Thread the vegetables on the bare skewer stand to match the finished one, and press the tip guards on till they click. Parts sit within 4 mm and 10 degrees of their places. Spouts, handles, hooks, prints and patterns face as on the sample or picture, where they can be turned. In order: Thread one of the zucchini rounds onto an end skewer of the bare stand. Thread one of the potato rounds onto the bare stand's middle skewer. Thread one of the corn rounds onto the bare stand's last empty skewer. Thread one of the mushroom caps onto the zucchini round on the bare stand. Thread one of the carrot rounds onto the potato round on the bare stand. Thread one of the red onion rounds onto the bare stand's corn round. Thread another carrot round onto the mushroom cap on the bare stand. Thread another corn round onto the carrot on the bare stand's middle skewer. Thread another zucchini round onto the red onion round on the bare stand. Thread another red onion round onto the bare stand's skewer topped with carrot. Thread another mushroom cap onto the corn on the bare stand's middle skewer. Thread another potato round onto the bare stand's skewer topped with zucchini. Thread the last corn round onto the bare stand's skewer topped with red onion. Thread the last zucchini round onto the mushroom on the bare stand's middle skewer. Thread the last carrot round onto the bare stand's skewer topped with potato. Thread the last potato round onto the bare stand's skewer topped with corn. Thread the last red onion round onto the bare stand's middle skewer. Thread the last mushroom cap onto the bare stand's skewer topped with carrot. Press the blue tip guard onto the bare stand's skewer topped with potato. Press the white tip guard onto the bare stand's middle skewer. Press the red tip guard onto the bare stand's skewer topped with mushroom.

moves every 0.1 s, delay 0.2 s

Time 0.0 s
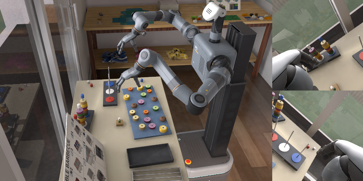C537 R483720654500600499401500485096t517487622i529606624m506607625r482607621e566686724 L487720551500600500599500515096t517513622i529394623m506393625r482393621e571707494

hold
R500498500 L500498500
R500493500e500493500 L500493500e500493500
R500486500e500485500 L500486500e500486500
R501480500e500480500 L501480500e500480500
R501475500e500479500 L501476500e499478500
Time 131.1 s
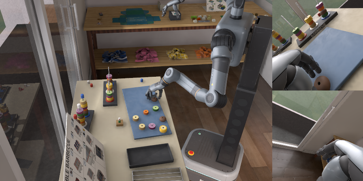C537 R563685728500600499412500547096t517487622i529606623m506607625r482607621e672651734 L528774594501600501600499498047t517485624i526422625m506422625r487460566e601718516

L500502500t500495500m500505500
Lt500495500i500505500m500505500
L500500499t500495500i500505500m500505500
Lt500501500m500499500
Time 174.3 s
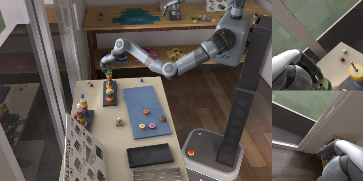C537 R563685728500600499412500547096t517487622i529606623m506607625r482607621e672651734 L451734617500600500600500497014t517469623i525439624m506439624r487460566e547702562

L500533499t500497500r500500497
L500531499i500501500r500500497
L500526499
L500520499r500499498
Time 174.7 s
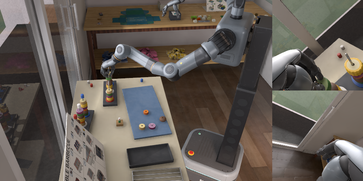C537 R563685727499600499412500547096t517487622i529606623m506607625r482607621e672651734 L452744617500600500600500497007t517465623i525441623m506442623r487460562e548704562

L500514499i500499501
L500510499t500501500i500498501m500498501
Lr500500501
Lt500502501r500500502
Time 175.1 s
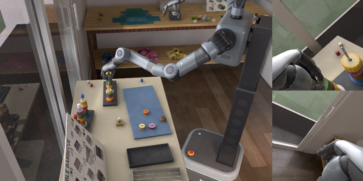C537 R564685728499600499412500547096t517487622i529606623m506607625r482607621e672651734 L452748617499600501600501497006t517464623i524442624m506442623r487459560e549706563

Lm500498501r500500503
L500507499i500497501
L500500499t500503501m500497501r500501502
L500490499t500504501i500496501m500497501r500501503
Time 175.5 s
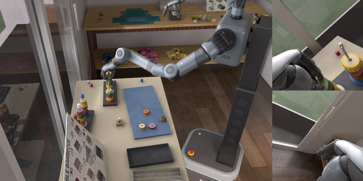C537 R564685727499600499412500547096t517487622i529606623m506607625r482607621e672651734 L452749617499600501600501497006t517464623i524442624m506441624r487459562e549706563

L499471499t500510500i501491500m500492500r500501504
L501457498t500514500i501487500m500487500
L505460493
L509472485500502500500t500507500
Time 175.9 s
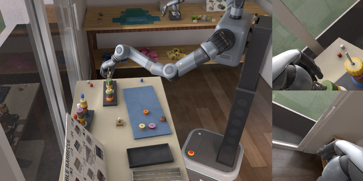C537 R563685728500600499412500547096t517487622i529606623m506607625r482607621e672651734 L451741617500600500600500497019t517471624i525436625m506435624r487460566e549705562

L516490473500504500500
L523504462500505500500e519511457
L529510459500506499500e525512452
L534510460500507499500
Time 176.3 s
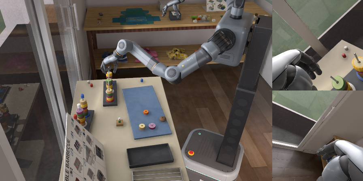C537 R563685728500600499412500547096t517487622i529606623m506607625r482607621e672651734 L457732608500600500600500493037t517480624i526427625m506426624r487460567e550704554

L538510464500507500500
L539510466500506500500
L539513467500506499500
L539515467500506499500
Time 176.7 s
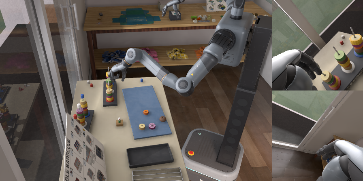C537 R563685727500600499412500547096t517487622i529606623m506607625r482607621e672651734 L472736591499600501599501484037t517480624i526427625m506426624r487460567e562710533

L539518468500506499500
L540520470500506499500
L539522472500506499500
L539525474500506500500
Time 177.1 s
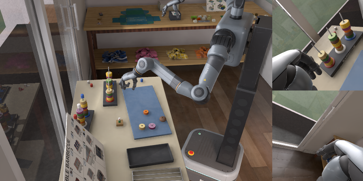C537 R563685727500600499412500547096t517487622i529606623m506607625r482607621e672651734 L489743577500600501597500475037t517480624i526427625m506426624r487460567e581711518

L538528476500507500500
L536529478500506499500
L529529482500505499500
L521527487500504500500
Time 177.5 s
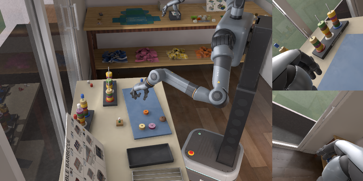C537 R563685728500600499412500547096t517487622i529606623m506607625r482607621e672651734 L505754565500600501594501465037t517480624i526427625m506426624r487460567e601710508

L511521493
L504515498
L500508500
hold
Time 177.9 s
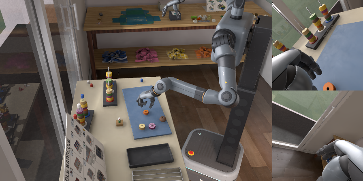C537 R563685727500600499412500547096t517487622i529606623m506607625r482607621e672651734 L513764561500600501592501461037t517480624i526427625m506426624r487460567e613708506

hold
L500500500
L500501500
L500509500
L499517499499501499500
L499520499
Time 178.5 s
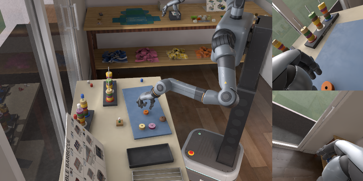C537 R563685728500600499412500547096t517487622i529606623m506607625r482607621e672651734 L513765561500600501592500461037t517480624i526427625m506426624r487460567e613709506

L500519500500500500500t500496500i500503500m500503500
L501514500t500494500i499506500m500505500
L500509500
L500504500t500495500i499506500m500505500
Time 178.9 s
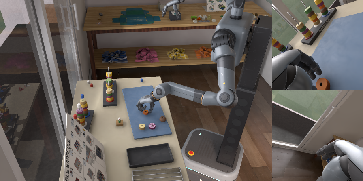C537 R563685728500600499412500547096t517487622i529606623m506607625r482607621e672651734 L513773561501600501592499461036t517480624i526427625m506427624r487460567e612711508

Lt500501500i500501500m500505500
Lt500501500m500502500
Lt501496499i500503499r500500499
Lt501490498i500505499m500501499r500500497
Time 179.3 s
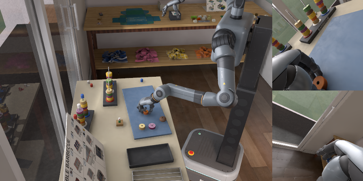C537 R563685728500600499412500547096t517487622i529606623m506607625r482607621e672651734 L513775561500600501592500461027t516476624i525432625m506432625r487460567e613712509

Lt501487497i500506498m500503498
L500500500r500500497
L500492500i499506499m500504499r500500497
L498481501t501490498r500500497
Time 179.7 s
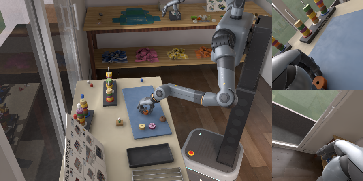C537 R563685728500600499412500547096t517487622i529606623m506607625r482607621e672651734 L513775561501600501592500461026t516475623i525432625m506432624r487460564e613712509

L491468505r500500497
L482461510
L470463516r500500497
L461470521500499500500
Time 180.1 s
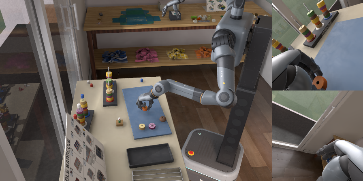C537 R563685727500600499412500547096t517487622i529606623m506607625r482607621e672651734 L510765562500600501592500461026t516474623i525432625m506432624r487460561e611710507

L458473523t501493499i500505499m500503499r500499498
L458472523
L458471523r500499499
L459471522500499500500t502492499m500504499r500499499
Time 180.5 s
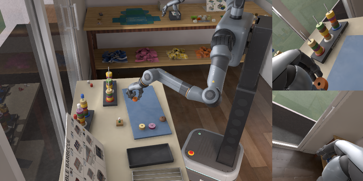C537 R563685728500600499412500547096t517487622i529606623m506607625r482607621e672651734 L494752571501600500592499462025t516474623i525433625m506432625r487459558e593710510

L459471522t502491498r500499499
L458472523t501490497i500505498m500505498r500499499
L457476524r500499499
L457480524500499501500t501490498
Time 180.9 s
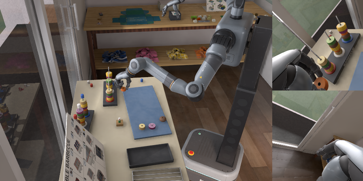C537 R563685727500600499412500547096t517487622i529606623m506607625r482607621e672651734 L476740581501600500593499462025t517474624i525433625m506433624r487458557e573708520

L460485522m500504499
L466492519
L478501513
L489506506
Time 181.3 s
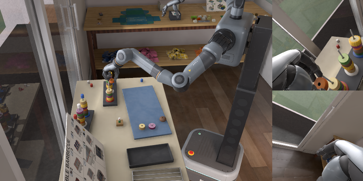C537 R563685728500600499412500547096t517487622i529606623m506607625r482607621e672651734 L458732591501600500593499463025t517474623i525434624m506433624r486457556e556703534

L497506501t501492498i500504500m500503499
Lt500493499i500503500m500502499
hold
Li500504499
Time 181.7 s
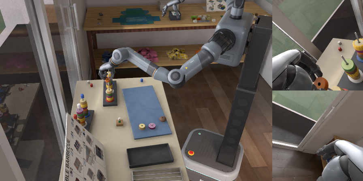C537 R563685728500600499412500547096t517487622i529606623m506607625r482607621e672651734 L453734594501600500593499463025t517474623i525433625m506433624r486457556e552701540

Lm500503499r500500501
L501499501
L502498502
L502499501
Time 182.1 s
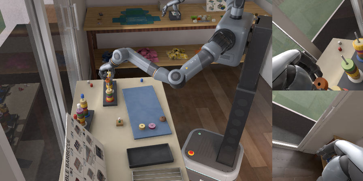C537 R563685728500600499412500547096t517487622i529606623m506607625r482607621e672651734 L453734594501600500593499463025t516474624i525433625m506432624r486457557e552701540

L501502500
L500504500
L500506500
L500507500
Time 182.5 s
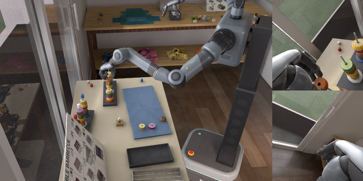C537 R563685728500600499412500547096t517487622i529606623m506607625r482607621e672651734 L454734594501600500593499463025t516474624i525433625m506432624r486457557e552702540

L501507500
L500507499t502491498i500504499m500503499
Lt502490497m500504499r500500499
L500506499t502489497i500505499
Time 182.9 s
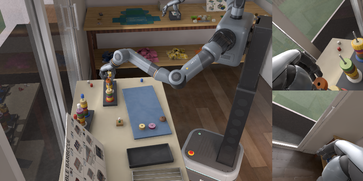C537 R563685728499600499412500547096t517487622i529606623m506607625r482607621e672651734 L454735595500600500593500463025t516475624i525434625m506433624r486457557e553702540

hold
Lt501492498i500504499m500503499
L500503500t500498500i500501500m500501500
L500502500t500501500i500499500m500499500
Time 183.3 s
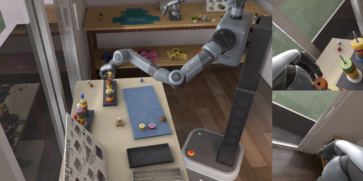C537 R563685728499600499412500547096t517487622i529606623m506607625r482607621e672651734 L454735594500600500593500463025t517474623i525434625m506433624r486457556e553702540

L500501499t500502500i500499500m500499500
L500501499t500502500i500498500m500498500
Lt500502500i500497500m500497500
L500500500t500504500i500495500m500495500
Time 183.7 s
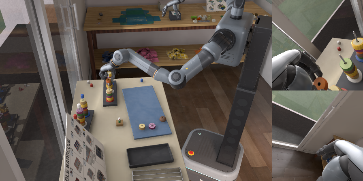C537 R563685728500600499412500547096t517487622i529606623m506607625r482607621e672651734 L454735594500600500593500463028t517477623i525432625m506432624r486457556e553702540

L500495500t500503500
L500490500i500497500m500498500r500501504
L500487500m500499501r500501505
L500488500501500500500t500496500i500503500m500501501r500502510
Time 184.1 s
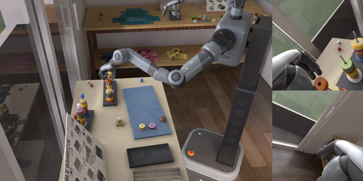C537 R563685728500600499412500547096t517487622i529606623m506607625r482607621e672651734 L454734594501600500593499463036t517480623i526428625m506427624r486457556e552702540

Lt500491500i499509500m500507501
L499499500t500488500i499511500m500512500
L499501500t500499500i500501500m500501500
L500502500t501495499i500502499m500502499r500500499
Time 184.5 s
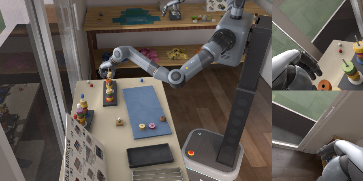C537 R563685728500600499412500547096t517487622i529606623m506607625r482607621e672651734 L454731594501600501593500463027t517475623i525432625m506430625r487460566e552701540

Lt500498500i500503500m500504500r500501500
L501502500m500505500r500501500
Lt500498500m500504500r500500501
L500502500t500497499i500502499r500499500
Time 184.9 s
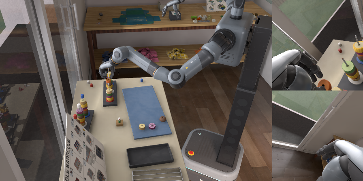C537 R563685728500600499412500547096t517487622i529606623m506607625r482607621e672651734 L454731594501600501593500463016t517469623i525437625m506436625r487460566e552701540

Lt500499500i500501500m500501500
L500502500t500499500i500501500
L500504500t500496499i500503499m500503499r500500498
L500508500t500500501i500499500m500501500r500501500
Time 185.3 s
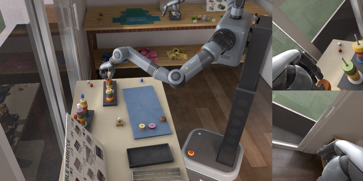C537 R563685728500600499412500547096t517487622i529606623m506607625r482607621e672651734 L454732594501600501593500463012t517467623i525439624m506438624r487459567e552701540

L500514500i500499500r500500501
L501521500t500502501m500499501r500500501
L501529499t500502500i500498501m500497501
L500535499i500498501m500497502
